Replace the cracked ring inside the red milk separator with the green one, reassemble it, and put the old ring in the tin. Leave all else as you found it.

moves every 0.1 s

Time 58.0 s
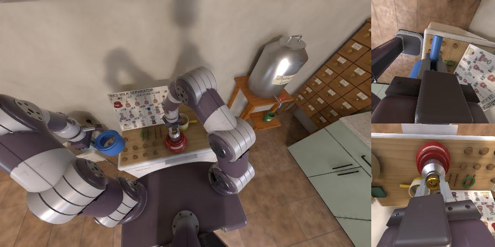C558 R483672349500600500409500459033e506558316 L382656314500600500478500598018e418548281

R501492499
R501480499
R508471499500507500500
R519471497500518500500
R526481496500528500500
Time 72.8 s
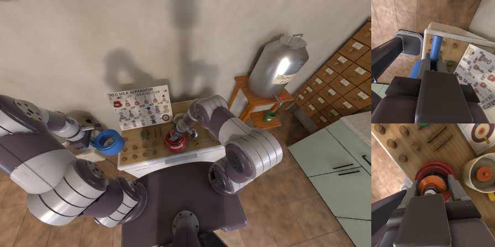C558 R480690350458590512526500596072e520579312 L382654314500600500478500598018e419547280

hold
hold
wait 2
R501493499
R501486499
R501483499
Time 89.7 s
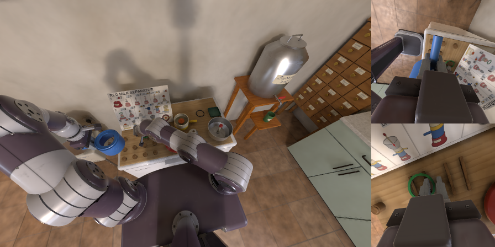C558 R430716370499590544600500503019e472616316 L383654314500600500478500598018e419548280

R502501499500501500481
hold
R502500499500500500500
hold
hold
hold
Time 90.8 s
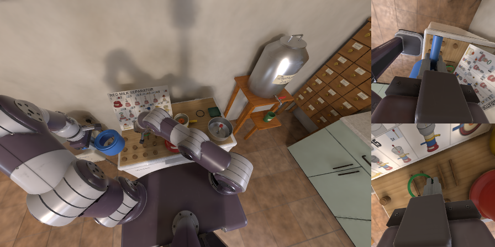C558 R436703368498591540600500504004e474601317 L383654314500600500478500598018e420547280

R537456491493501499500
R539458490492501499500
R539458490492501499500
R539458490492500499500
R539459490492500499500
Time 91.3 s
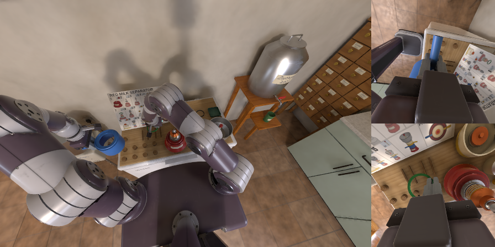C558 R455681363498596529600501503004e485573318 L383654314500600500478500598018e419548280

R540458489491500499500
R541459489491501498500
R543462489491501498500
R546469488491500499500
R549479487491500499500
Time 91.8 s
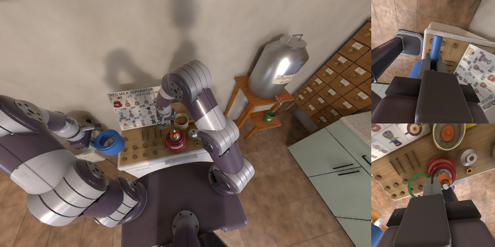C558 R476663357499599515600501503004e502554315 L383654314500600500478500598018e419548280

R552491488492500499500
R544504490494500499500
R527515493496500499500
R512517496
R504509498
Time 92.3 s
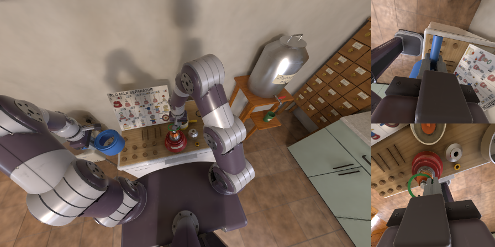C558 R491667354500600507600500503004e510551318 L382654314500600500478500598018e419548280

hold
hold
hold
hold
R501508501
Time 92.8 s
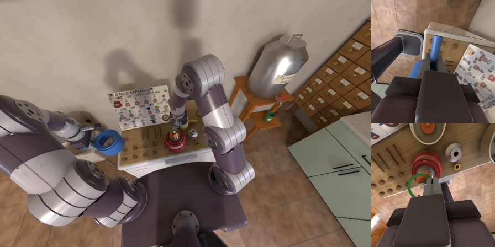C558 R491668354500600507600500503004e510552318 L382654314500600500478500598018e419548280

R501516502
R502519503
R502517504
R502514503
R502511502
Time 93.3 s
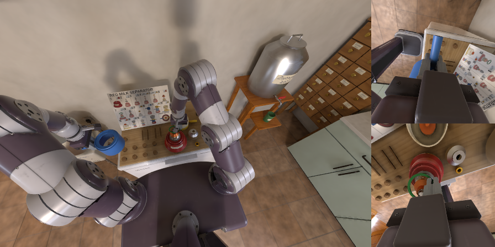C558 R491677355500600507600499503004e508558323 L382654313500600500478500598018e419548280

R501505501
hold
hold
R501500499500500500510
R501500499500500500509
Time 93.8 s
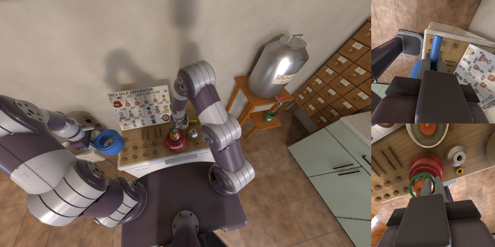C558 R491678356500600507600499503014e507559324 L382654314500600500478500598018e419548280

hold
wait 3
R501497499
R500488499498500501500
R496480499495501500500
R488480498489501500500
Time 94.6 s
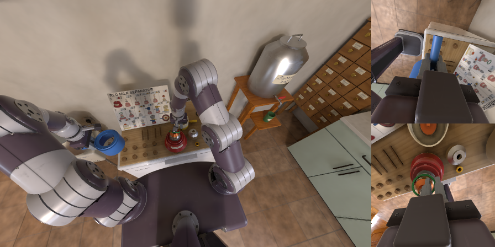C558 R490674356500600504600500502013e508557323 L382654314500600500478500598018e419548280

R481486496484501500500
R481491496483501500500
R486495497487501500500
R493498498492501500500
hold
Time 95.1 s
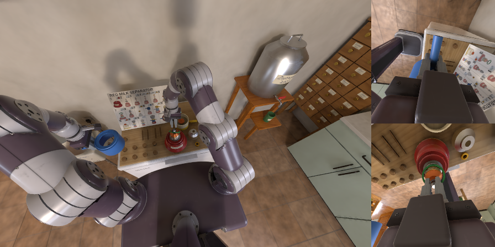C558 R483670355501598482600500501013e506561326 L382654313500600500478500598018e419548280

hold
hold
hold
hold
R501500499
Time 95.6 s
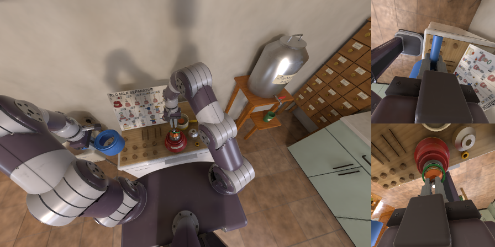C558 R482670355500598481600500500013e506562326 L382654314500600500478500598018e419548280

R501501499
hold
hold
hold
R502499499500500500540
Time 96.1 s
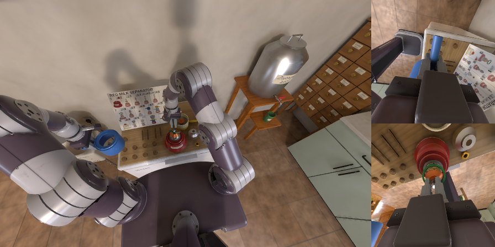C558 R482670355500598481600500500016e506562327 L382654313500600500478500598018e419548280

R502499499500500500540
R501499499500500501540
R501499500500500501534
hold
hold
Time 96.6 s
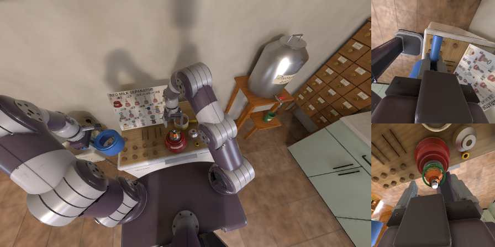C558 R482670355500598481600500500087e506562327 L382654313500600500478500598018e419548280

R501502498499501500500
R502508498496504500500
R503515498494506500500
R503520499492506500500
R503522498491504501500
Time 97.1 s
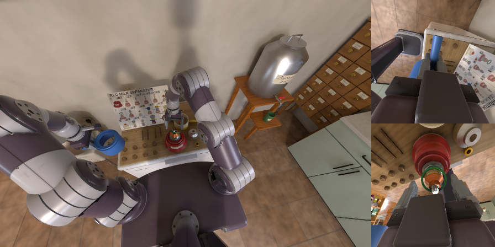C558 R483677355498596471600500493087e505568331 L382654314500600500478500598018e419548280

R502522498492502501500
R501517497495501501500
hold
hold
R502499499500500500500
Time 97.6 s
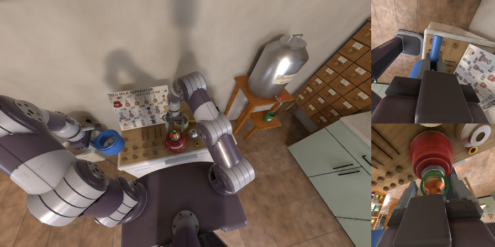C558 R483683354497594465600500491087e505575336 L382654313500600500478500598018e419548280

hold
hold
R501499500500500500460
R501499499500500500460
R501499499500500500460
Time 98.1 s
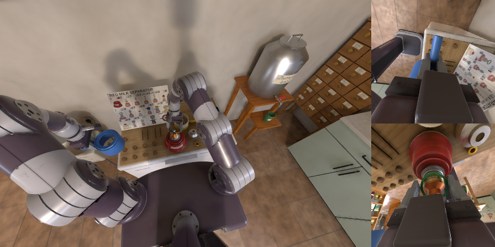C558 R483683354497593464600500491073e505575336 L382654313500600500478500598018e419548280

R501499499500500500490
R501499499500500500490
R501499499500500500490
R501497500
R502494501
R502493502502500501500
R501493500505500500500
